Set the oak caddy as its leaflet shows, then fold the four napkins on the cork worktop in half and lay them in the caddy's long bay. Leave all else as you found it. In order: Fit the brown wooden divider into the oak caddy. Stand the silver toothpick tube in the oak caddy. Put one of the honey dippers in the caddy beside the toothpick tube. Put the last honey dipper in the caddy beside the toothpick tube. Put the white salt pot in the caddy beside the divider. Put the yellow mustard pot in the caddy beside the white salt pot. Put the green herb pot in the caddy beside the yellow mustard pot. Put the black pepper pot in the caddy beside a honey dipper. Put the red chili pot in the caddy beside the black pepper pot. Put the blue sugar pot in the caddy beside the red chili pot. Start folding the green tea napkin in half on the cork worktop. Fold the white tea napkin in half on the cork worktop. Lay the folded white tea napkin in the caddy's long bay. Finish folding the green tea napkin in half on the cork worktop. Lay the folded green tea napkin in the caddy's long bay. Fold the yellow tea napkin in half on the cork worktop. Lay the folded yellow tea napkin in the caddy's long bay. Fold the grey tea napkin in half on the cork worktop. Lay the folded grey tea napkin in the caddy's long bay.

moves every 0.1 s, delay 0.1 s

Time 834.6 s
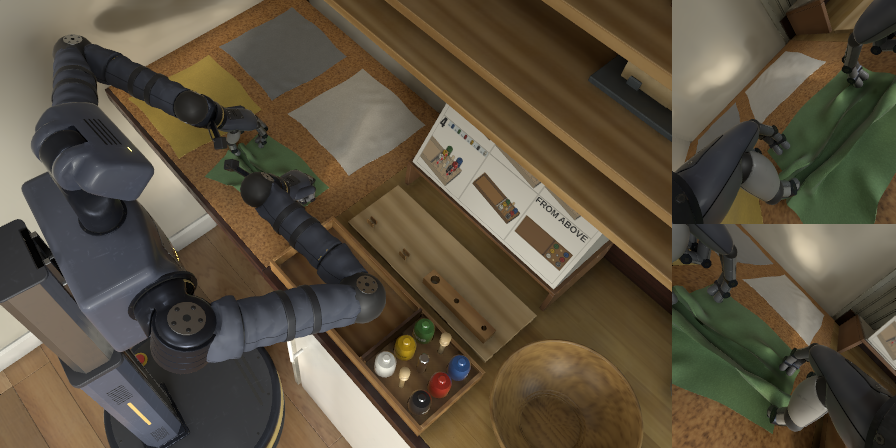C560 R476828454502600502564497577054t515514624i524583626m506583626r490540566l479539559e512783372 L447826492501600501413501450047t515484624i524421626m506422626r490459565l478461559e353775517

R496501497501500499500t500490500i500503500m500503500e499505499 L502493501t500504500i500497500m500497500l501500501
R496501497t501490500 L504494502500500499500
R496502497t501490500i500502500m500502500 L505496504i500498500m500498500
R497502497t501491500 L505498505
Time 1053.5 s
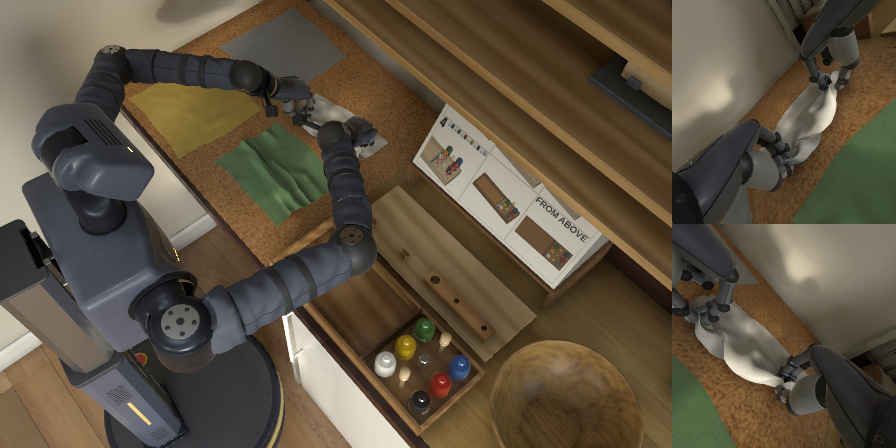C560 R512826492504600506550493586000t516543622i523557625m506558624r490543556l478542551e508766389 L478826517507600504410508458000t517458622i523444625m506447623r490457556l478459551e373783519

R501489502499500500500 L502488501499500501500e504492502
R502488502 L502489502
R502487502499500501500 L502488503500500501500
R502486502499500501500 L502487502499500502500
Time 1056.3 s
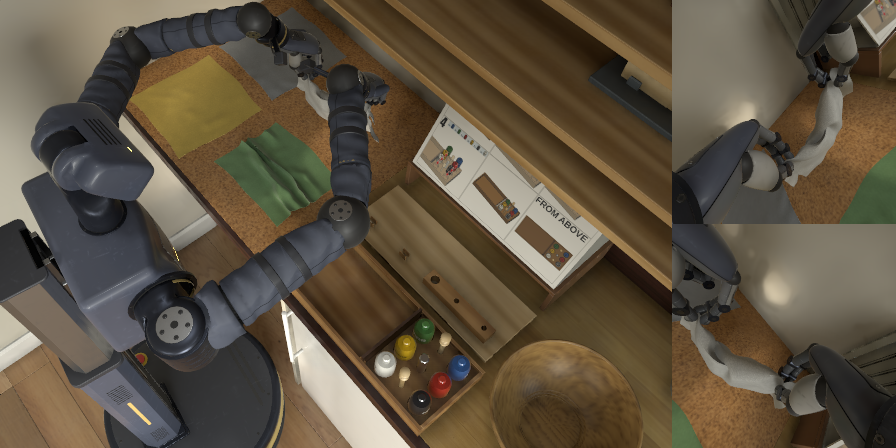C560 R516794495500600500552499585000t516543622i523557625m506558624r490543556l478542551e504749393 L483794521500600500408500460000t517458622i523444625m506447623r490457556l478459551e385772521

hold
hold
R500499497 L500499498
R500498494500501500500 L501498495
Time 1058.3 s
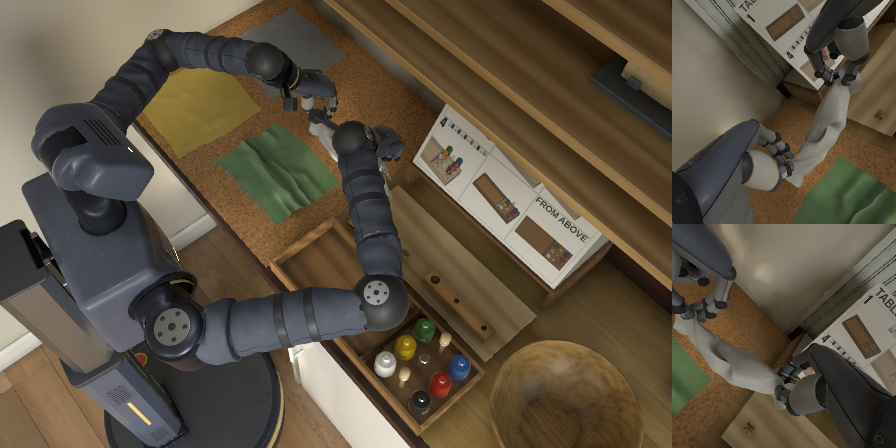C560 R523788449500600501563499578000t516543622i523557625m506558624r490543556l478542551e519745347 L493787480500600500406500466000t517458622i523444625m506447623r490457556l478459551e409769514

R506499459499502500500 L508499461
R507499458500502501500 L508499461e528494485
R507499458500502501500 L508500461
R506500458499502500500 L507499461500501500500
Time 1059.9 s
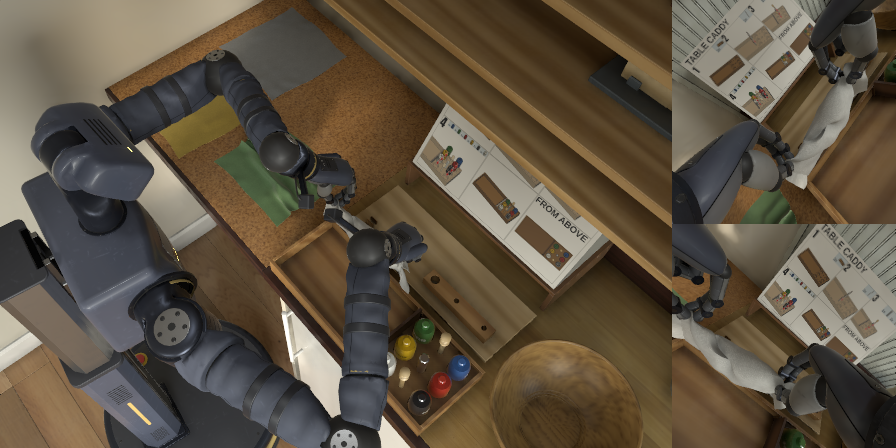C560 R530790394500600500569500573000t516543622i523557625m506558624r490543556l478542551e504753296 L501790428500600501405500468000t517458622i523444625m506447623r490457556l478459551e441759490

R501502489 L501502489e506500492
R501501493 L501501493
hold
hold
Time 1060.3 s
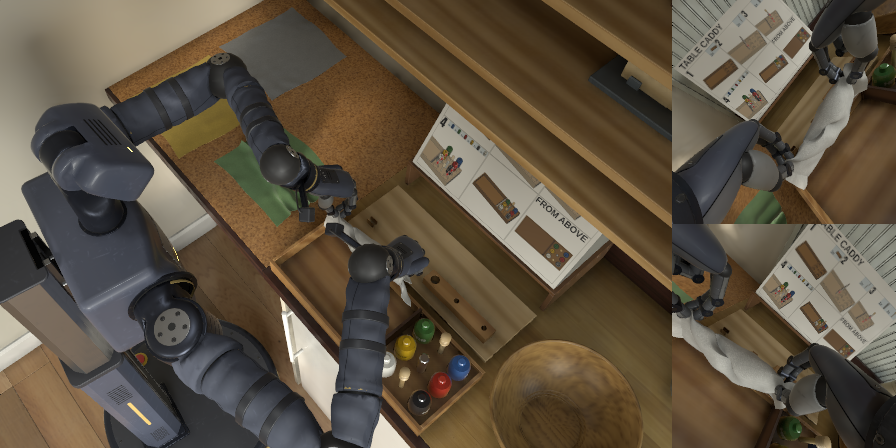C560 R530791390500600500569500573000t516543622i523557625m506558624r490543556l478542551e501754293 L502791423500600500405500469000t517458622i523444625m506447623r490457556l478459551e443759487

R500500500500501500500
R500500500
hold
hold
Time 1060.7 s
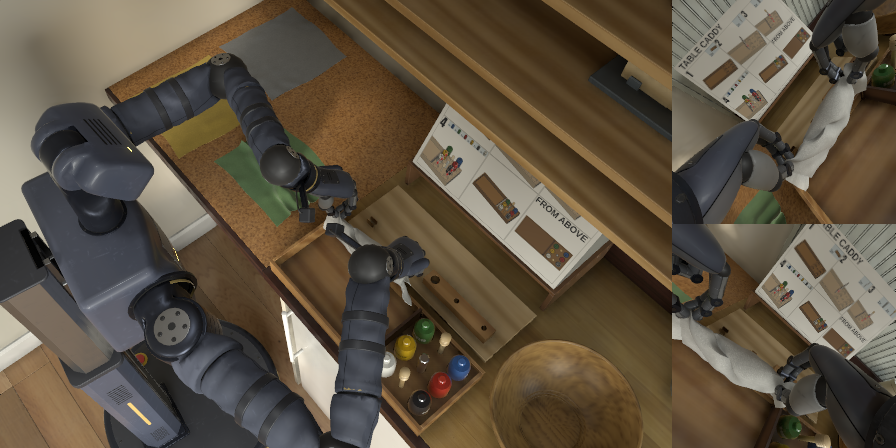C560 R530791390500600500569500572000t516543622i523557625m506558624r490543556l478542551e501754293 L502791424500600500405500468000t517458622i523444625m506447623r490457556l478459551e443759487

hold
hold
hold
hold
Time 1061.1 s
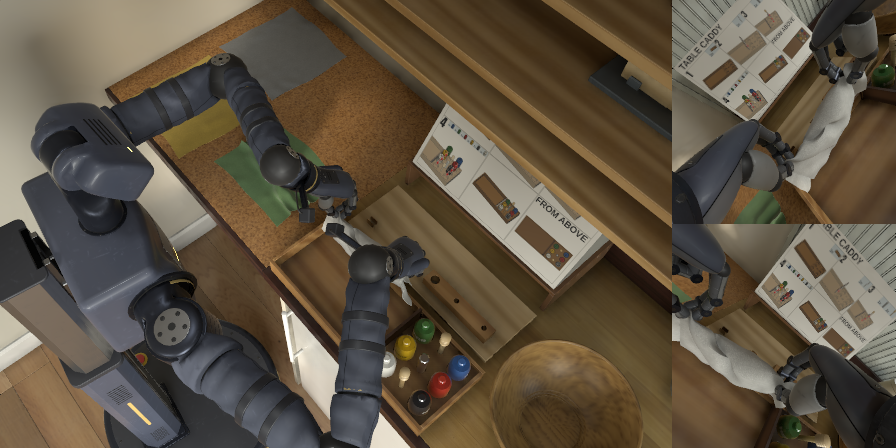C560 R530791390500600500569500572000t516543622i523557625m506558624r490543556l478542551e501754293 L502791424500600500405500469000t517458622i523444625m506447623r490457556l478459551e443759487

hold
hold
hold
hold
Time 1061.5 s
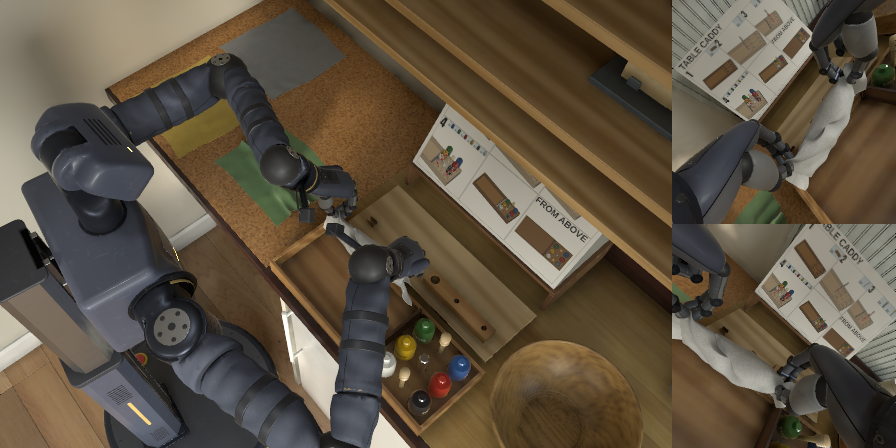C560 R530791390500600500569500572000t516543622i523557625m506558624r490543556l478542551e501754293 L502791424500600500405500469000t517458622i523444625m506447623r490457556l478459551e443759487

hold
R499501500 L499501500
R499502500 L499503500
R499505500 L500505500
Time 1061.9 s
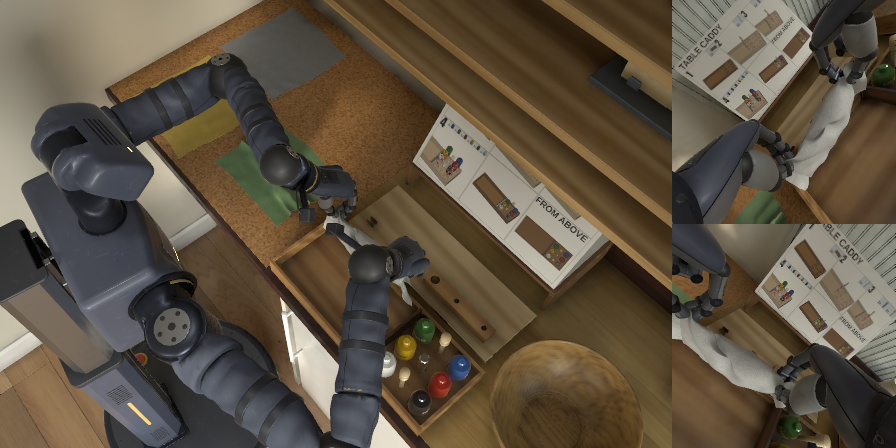C560 R530791390500600500569500572000t516543622i523557625m506558624r490543556l478542551e501754293 L502791424500600500405500469000t517458622i523444625m506447623r490457556l478459551e443759488

R498508499 L500507501
R498510499 L500510501500501500500
R498511499 L499511501
R498511499 L499511501
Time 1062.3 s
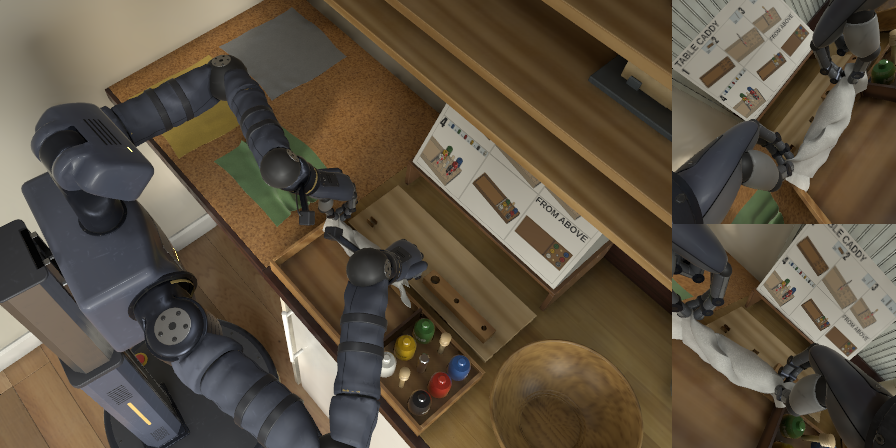C560 R530794390500600500569500572000t516543622i523557625m506558624r490543556l478542551e501755292 L502794424500600500405500469000t517458622i523444625m506447623r490457556l478459551e443761488

R497511499 L499511501
R497511499 L499511501
R498511499 L499511500500501500500
R497511499 L499511499
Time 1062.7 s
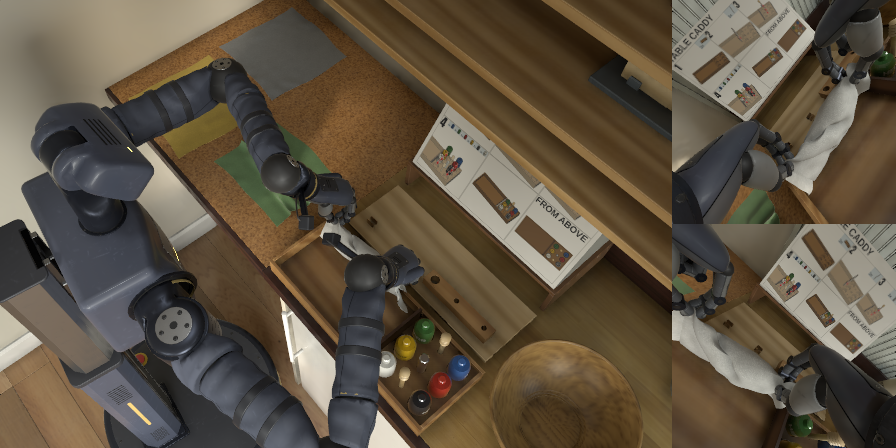C560 R529800389500600500569500572000t516543622i523557625m506558624r490543556l478542551e500757291 L501800424500600500405500470000t517458622i523444625m506447623r490457556l478459551e442765489

R496510498 L498510499
R496509497 L496509498
R496508497 L495509497
R495509496 L495508496
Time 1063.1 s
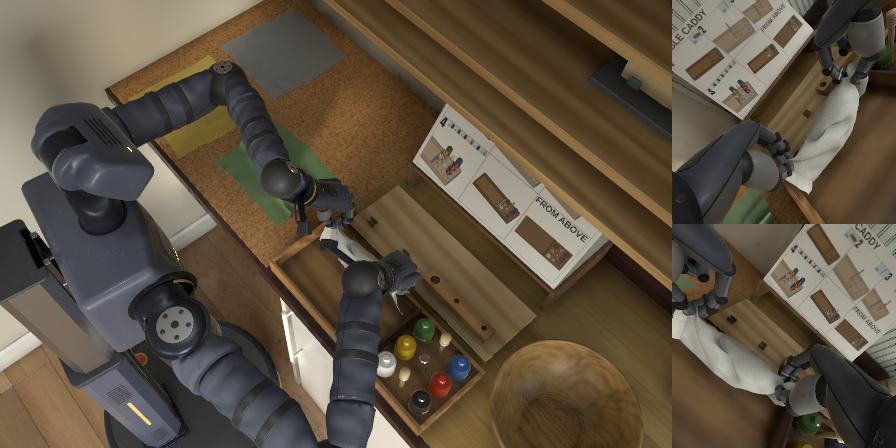C560 R528803388500600500569500572000t516543622i523557625m506558624r490543556l478542551e499757290 L501803424500600500405500470000t517458622i523444625m506447623r490457556l478459551e442766489

R495509496 L495508496
R494508495 L494508495
R493508495500500499500 L493509494
R493509494500499499500 L492510494e501503498
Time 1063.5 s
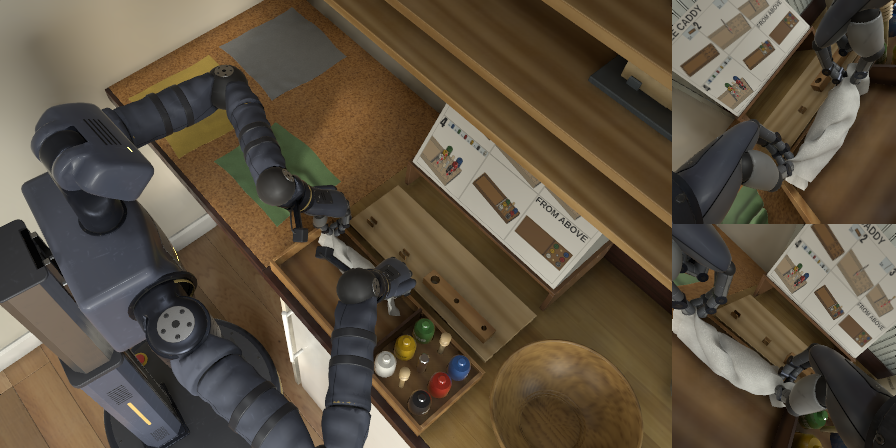C560 R525807386500600500569500572000t516543622i523557625m506558624r490543556l478542551e498758288 L498807422500600500405500470000t517458622i523444625m506447623r490457556l478459551e442769488

R492510493501499499500 L492510493500499499500e501503499
R492510492 L491509492500499498500
R491510492 L490510492
R491510492501499499500 L490510492501500499500
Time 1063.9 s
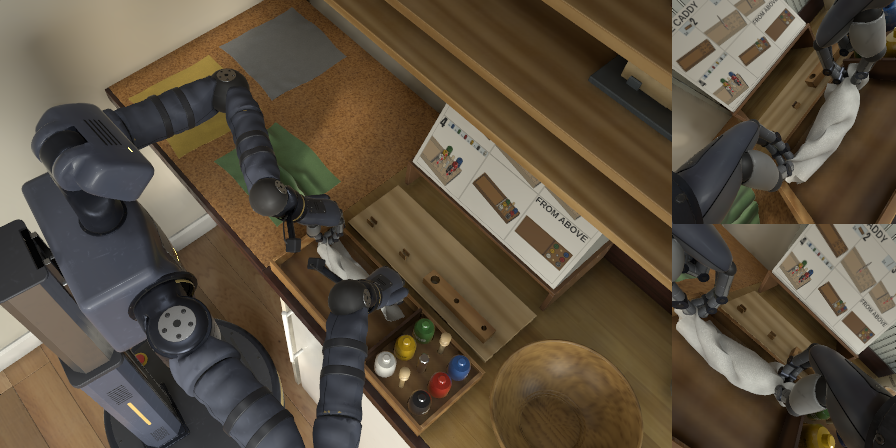C560 R522811384501600501569498573000t516543622i523557625m506558624r490543556l478542551e494760285 L495811419501600500405501469000t517458622i523444625m506447623r490457556l478459551e443771487

R491510493 L491510492501499499500
R492510493 L491509491
R492509493501499500500 L490509492500499499500
R492509493501499499500 L491509493
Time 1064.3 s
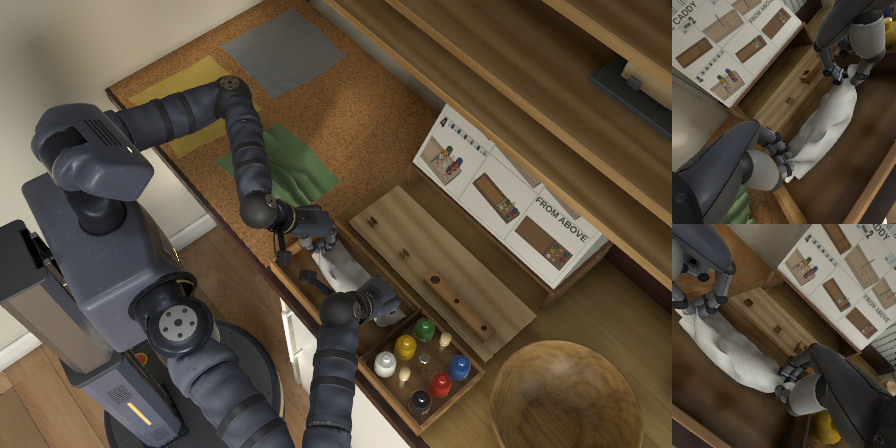C560 R518816380502600502568497573000t516543622i523557625m506558624r490543556l478542551e489761280 L491816415503600501405503468000t517458622i523444625m506447623r490457556l478459551e444774484

R491509494501499499500 L491509493500499499500
R492508494 L491509493
R493507494 L492508494
R495507495501499499500 L494507495501500499500
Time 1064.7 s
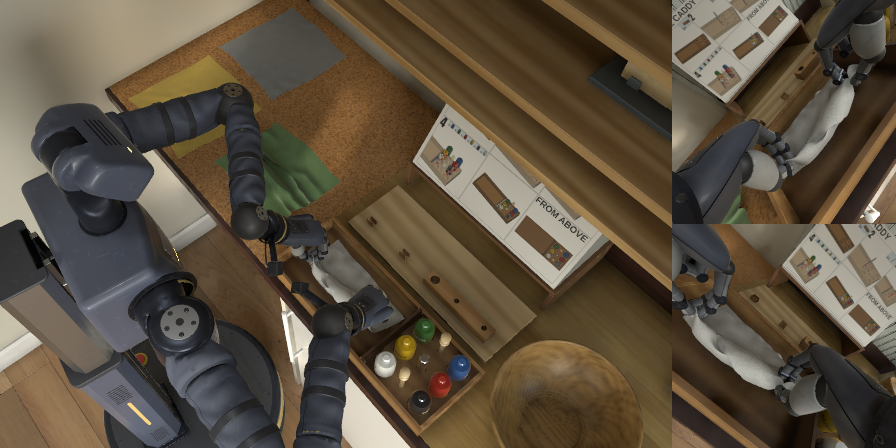C560 R515820377503600504567495574000t516543622i523557625m506558624r490543556l478542551e485761278 L487820412504600501406505467000t517458622i523444625m506447623r490457556l478459551e445777482

R496506497 L495506496
R496505497 L496505497500500499500
R497504498 L497504498
R498503499501500499500 L498503499
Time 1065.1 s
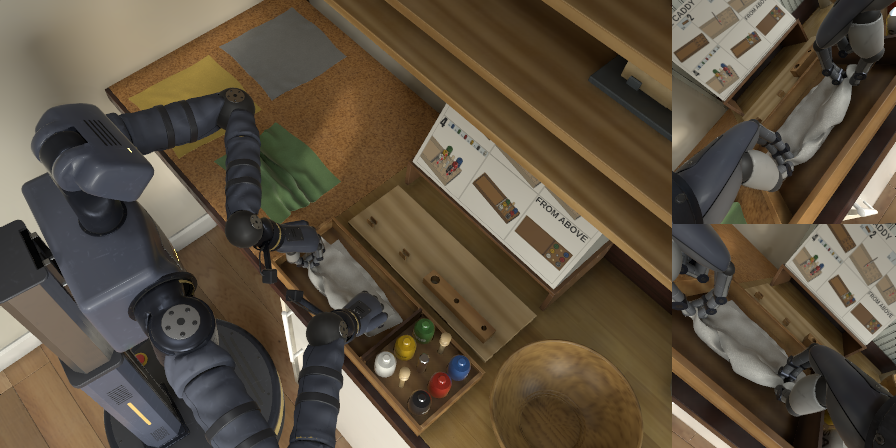C560 R513822376504600504566494575000t516543622i523557625m506558624r490543556l478542551e483761276 L485822410506600502406506467000t517458622i523444625m506447623r490457556l478459551e445779481

hold
R500501499
hold
R500500500
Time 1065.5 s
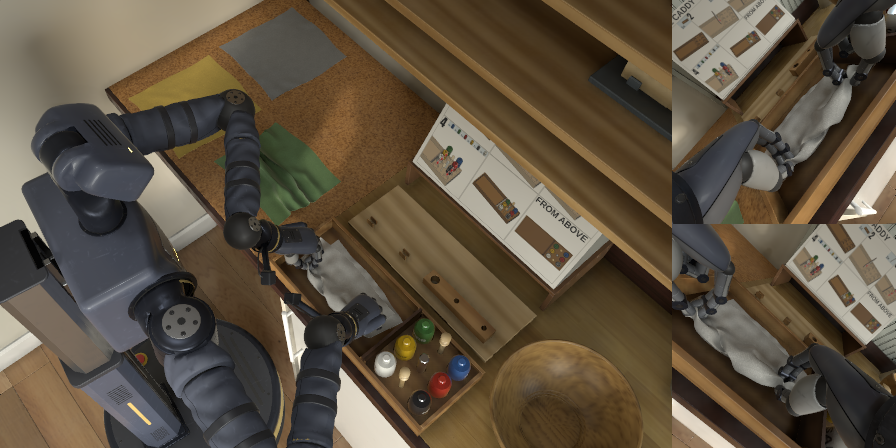C560 R513823375505600505566493575000t516543622i523557625m506558624r490543556l478542551e483761276 L485823410506600502406506467000t517458622i523444625m506447623r490457556l478459551e445779481

hold
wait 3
R500500500499500501500 Lt500489496i499507498m499504499
R499500500 L500501500500500501500t500492497i499506498m499502499
R499500500499500501500t501511496 L500501500500500502500t500494498i500505499m500502500
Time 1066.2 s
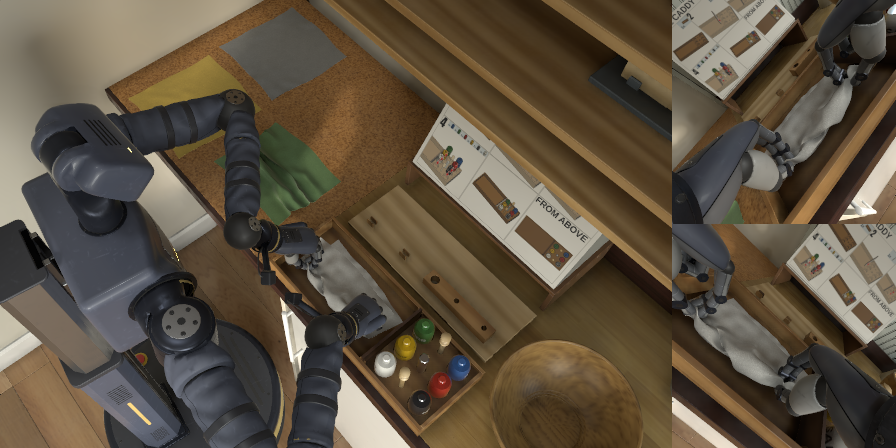C560 R513823375504600504566494575000t516543622i523557625m506558624r490543556l478542551e483761276 L485823410505600502406506467000t517458622i523445625m506447623r490457556l478459551e445779481

R499500500498500502500t500507498i500496498m500495498r500499502l500499501 L499500499499500502500t499497499i500503499m500499500r500501502l500500501
R500500500497500502500t499497501i500501500m500501500r500498506l501498505 L499500499499500502500t499504501i500498500m500495501r500501504l501502503
R500500500497500502500t499490502i500504501m500503501l500499506 L499500499499500503500t499509501i500494500m500492501r500502508l501502507e501496500
R499500500498500502500t499488502i500506501m500505501r500499507l501498507 L499500499499500504500t499510502i500494501e501497500
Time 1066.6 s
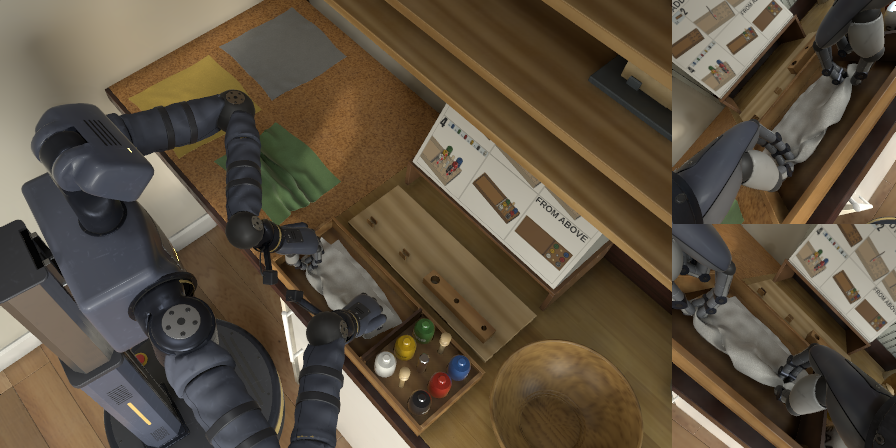C560 R512823375501600501566499575005t516539623i523559625m506559625r490541561l478540555e485761277 L484823409502600501406502467004t516462623i523443625m506443624r490459560l479460555e445779481

R499500499498500502500t499489502r500499505 L499500499499500503500t499508501i500494501m500494501
R499500499497500503500t500495501m500503500r500499503 L499500499498500503500r500500502l500500502
R499500499497500503500r500500502 L499500499498500504500r500500502
R499500499497500503500i500501500r500500501 L499501500499500505500t500502500i500498500m500499500
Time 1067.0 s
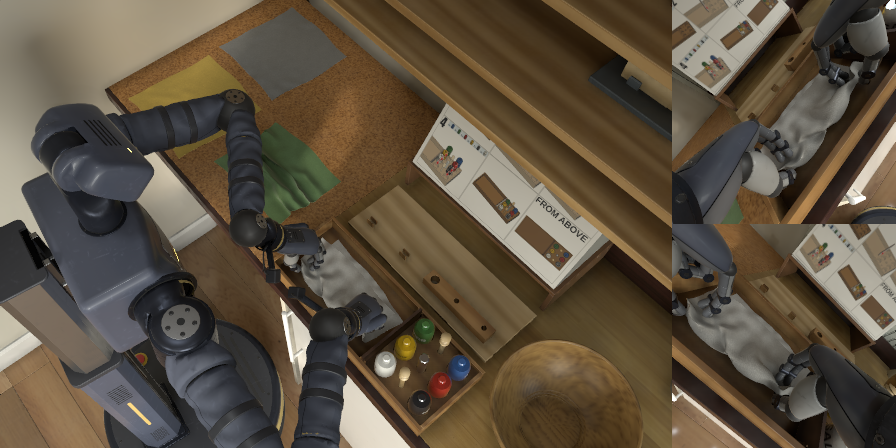C560 R512823375497600497566504575019t515530625i523563625m507564625r490540566l479539559e486761278 L484823409496600498406496467017t515469624i523437626m506437625r490460565l479461559e445779481

R499500499496500503500 L499500499499500504500t500501500
R498499499496500503500 L499499498498500504500
R498498500497500502500 L499498499498500504500
R498497499498500502500 L498497499499500503500
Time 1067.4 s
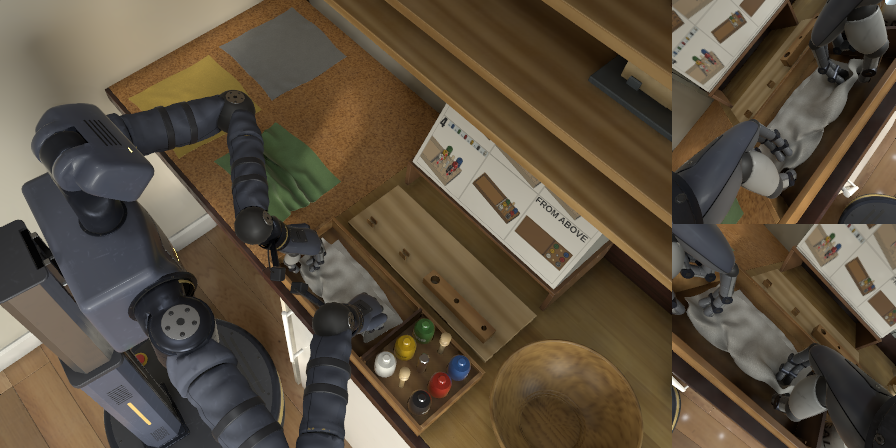C560 R511823374493599492566510574019t515530625i523564625m507564625r490540566l479539559e488761280 L483823408490599496406489467019t515470624i523436626m506436625r490460566l479461559e445780481

R498495499498500502500 L498495499499500503500
R498494498497500502500 L498494498499500503500
R498493499498500502500 L498493498499500503500e502493500
R499493499t500499500i500501500m500501500 L499492499t500501500m500499500e503487500
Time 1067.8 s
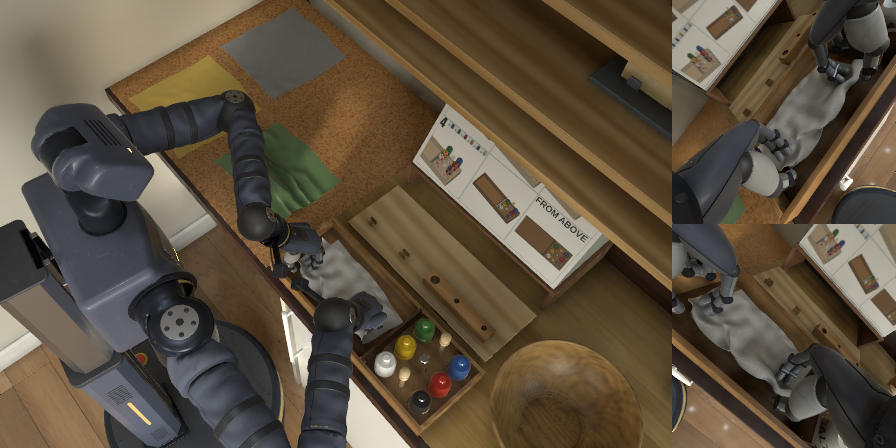C560 R510821373490599489566515574019t515530625i523564625m507564625r490540566l479539559e489761280 L482821408486599495407485468019t515470624i523436626m506436625r490460566l479461559e446778480

R500492500 L500491501e503484500
R501490502m500501500 L501490501501500499500i500499500m500499500e502486503
R504488504501500498500 L503489503501499497500t500501500e502486501
R505488504503499497500t500499500i500501500m500501500 L504488504501499496500m500499500e501489501
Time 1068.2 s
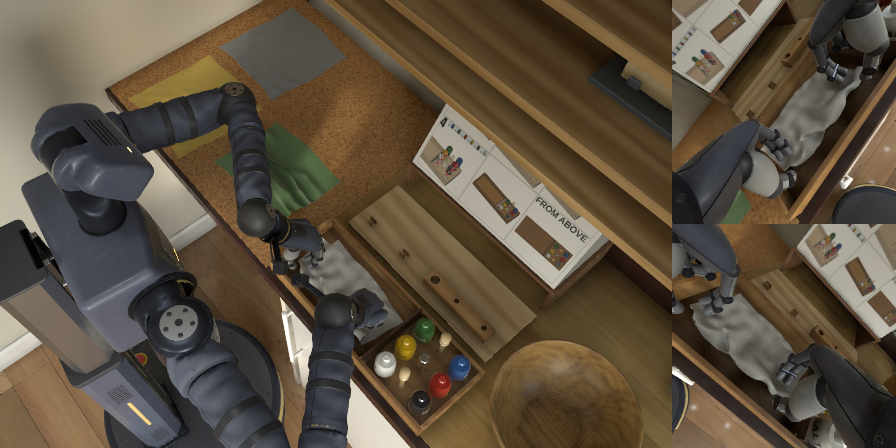C560 R511817374490599489566514574021t515529625i523565625m507565625r490540566l479539559e489760280 L482817408486599495407486467021t515471624i523435626m506435625r490460566l479461559e446773481

R505488504504499497500 L504487505501500496500e500491501
R505487504504500497500 L504486504502500495500t500501500e500486504
R505486504504500497500 L505487504502499495500e501483502
R505487504504500497500 L505488504502499496500
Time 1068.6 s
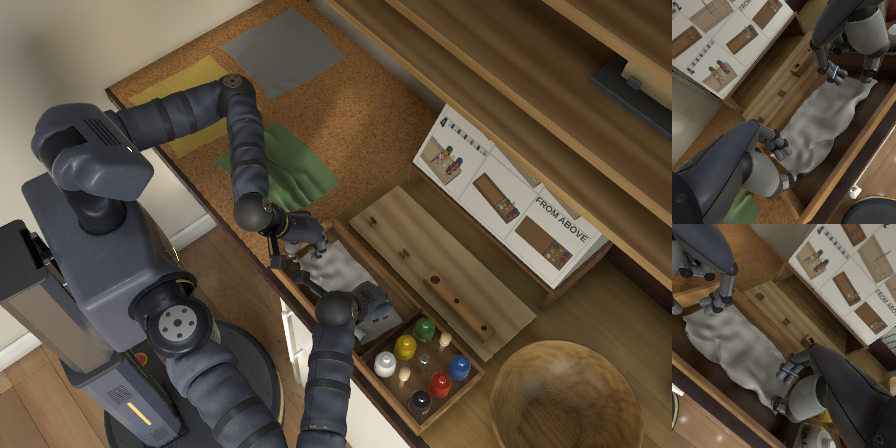C560 R513811376496600495566506575023t515528625i523566625m507566625r490540566l479539559e488760280 L485811410494600498406494466022t515472624i523435626m506435625r490460566l479461559e447766482

R505489504503499497500 L504489504501500496500
R504490504503499497500m500501500 L503490504501500496500i500499500m500499500
R503493503502500498500 L502493503e500489500
R502496502501500499500 L501495501501500499500e501488499
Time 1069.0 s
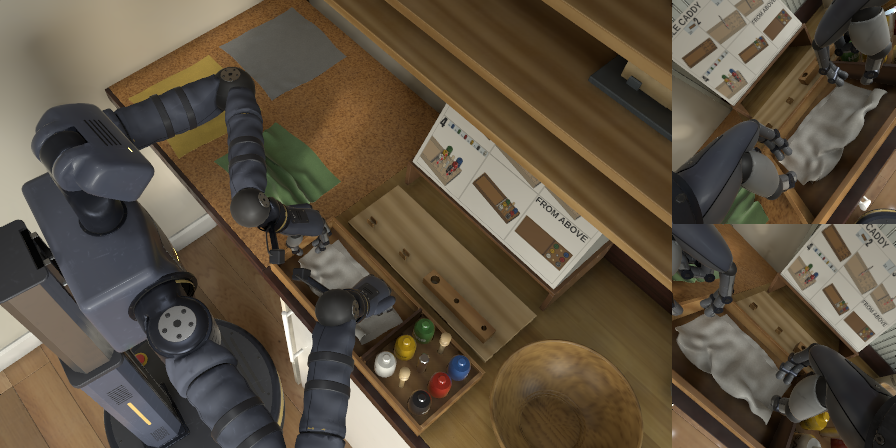C560 R515807377499600499565501576023t515528625i523566625m507566625r490540566l479539559e488760279 L486807412499600499406499466023t515472624i523434626m506434625r490460566l479461559e446764482

R501498501t500499500 Le500493500
R500499500 L500499500500500499500
hold
hold
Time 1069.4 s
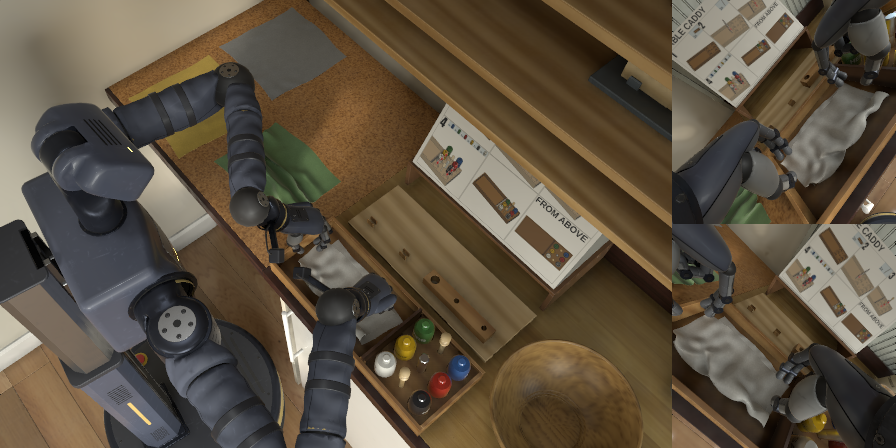C560 R516806378500600500565500576024t515527625i523566625m507567625r490540566l479539559e488759279 L487806412500600500406500466023t515472624i523434626m506434625r490460566l479461559e447760483

R500500501 L501501501500501500500
R501501501501500499500 L502501501500504500500
R502501502 L503502501500507499500
R502502503501500499500t500501500m500499500 L504502502501510498500i500501500
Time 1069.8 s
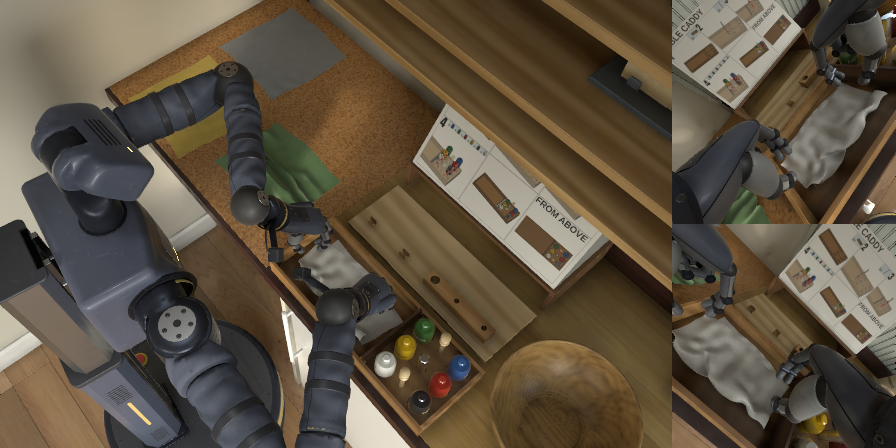C560 R516807378501600501565499576024t515527625i523566625m507567625r490540566l479539559e488759279 L487807412500600500405500469023t515472624i523434626m506434625r490460566l479461559e446761483

R503502505502500498500 L506502503501512498500
R503503505502501498500t500502500i500499500 L507502504500514497500
R503503505502501498500t500501500m500499500 L507503504500515497500
R503502505502500498500t500502500 L506503504500515497500
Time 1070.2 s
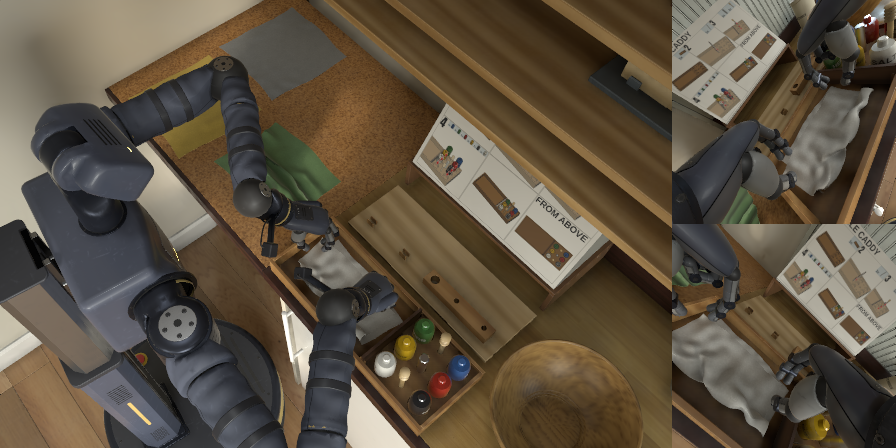C560 R518808380503600503566495575022t515529625i523565625m507565625r490540566l479539559e489760280 L491808413504600501401504491023t515472624i523435626m506434625r490460566l479461559e442762489

R503502505503500498500t500501500i500499500m500499500 L506503503500515497500m500501500
R503503505503500498500t500502500 L507503503499515497500i500501500
R503503505502500498500t500500499m500499500 L507503504499515497500t501495499i500503499m500502499r500500499l500500499e488501513
R504503505502500498500i500499500 L507503505499515497500t500499500i501500500m500501500r500501500l500500501
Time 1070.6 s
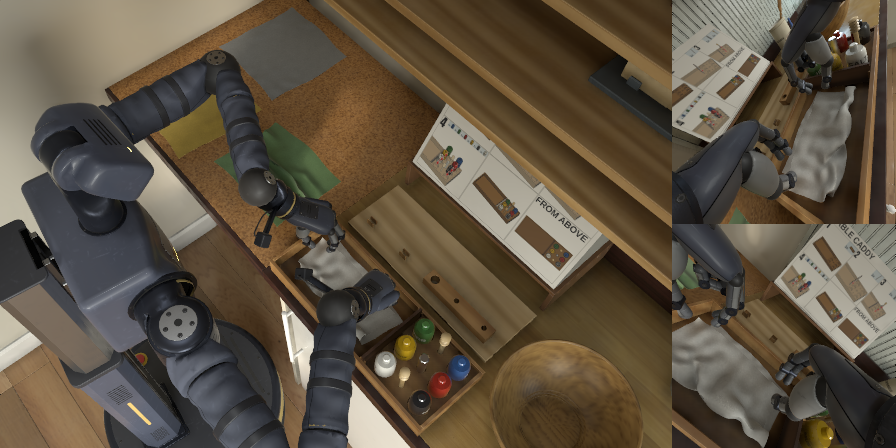C560 R519809383506600507565491575019t515530625i523564625m507564625r490540566l479539559e489760281 L494809415509600499401509513021t515471624i523436625m506435625r490460566l479461559e437763495

R504503505502500498500 L507503505499515497500i500499500r500500501
R503503505502500498500 L507503504499515498500i500499500m500499500r500500501l500500501
R503503505502501498500t500505499i500498499m500498499r500500499 L507503504499515498500m501500500
R503502505502501498500t500501501i500499500m500499500r500501500 L507503504499515497500
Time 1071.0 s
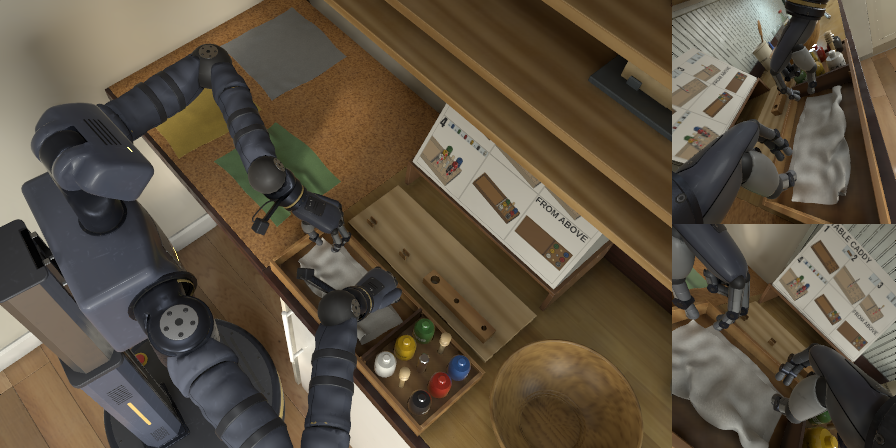C560 R521810385509599509565487575019t515530624i523563625m507564625r490540566l479539559e490760281 L497810416511599496406512532021t515471624i524435625m506435625r490460566l478461560e433764499

R503502505503500498500t500503499i500497499m500498499r500500499 L507503504499514497500t501496499i500502499m500502499r500500499l501500499
R503503505503500498500t500499501i500500501m500499501r500500501 L506503503498515498500t500501500i500499500m499500500
R504503505502500498500t500503499i500499500m500498500r500500499 L507503504498515498500t500497500i500501500m500501500
R504503505502500498500t500500501m500499501r500500501 L507503504498515498500t500501501i500500501
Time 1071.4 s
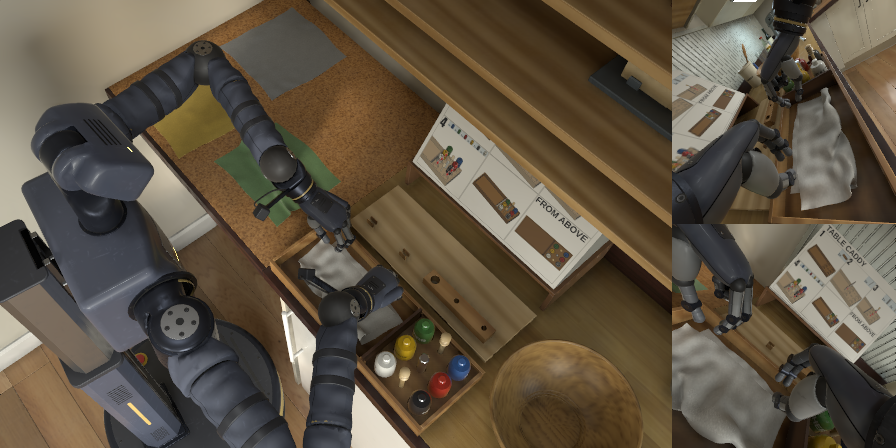C560 R522811387512598513565482574014t515532624i523562625m507562625r490540566l479539559e492761283 L500812418513599491418516554019t515470624i524436625m506436625r490460566l479461559e429764503

R503503505502500498500t500503499i500497499m500498499r500500499 L507503504498515498500t500496500i500501500m500502500e497494503
R503503505502500498500t500498500i500501500m499500500r500500501 L508503505498515498500t500501500m500500501e498496502
R503503504502501498500t500499500i500500501m499500500 L508503505498514498500
R503504504502501498500i500501501m500501501 L507504504498513498500
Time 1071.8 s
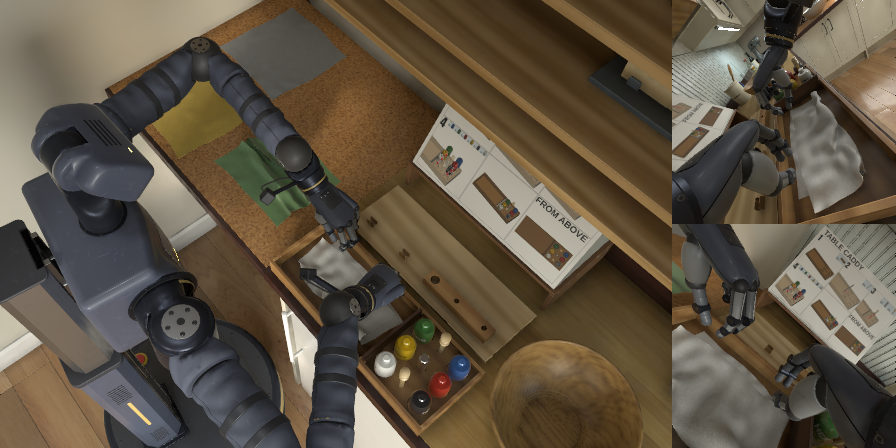C560 R524813389514598516565479573013t515533624i523561625m506561625r490540566l479539559e493761283 L503813419514598486430520569017t515468624i524437625m506436625r490460566l479461559e428763503

R502506504t500500501 L505507503499510498500
R502508503501500499500e504499503 L503509501499507498500
R501511501e503499502 L501511500499504499500m500501499
R500512500e502500502 L500513500500502500500
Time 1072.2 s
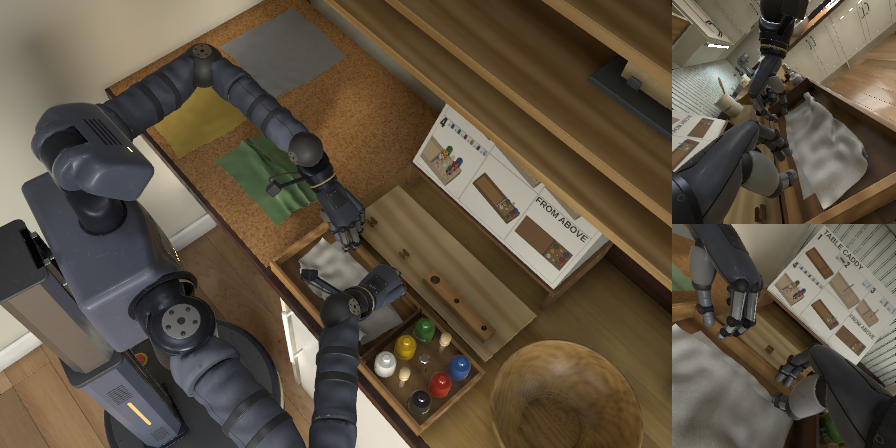C560 R525816391516597518565476572014t515532625i523561626m506561626r490540566l479539559e494762285 L505816420514597482440523577019t515470624i524437625m506436626r490460566l479461559e428767503

R499513500 L500513500
R500513500 L500512501
R500511500 L500511501
R500508500 L500509500
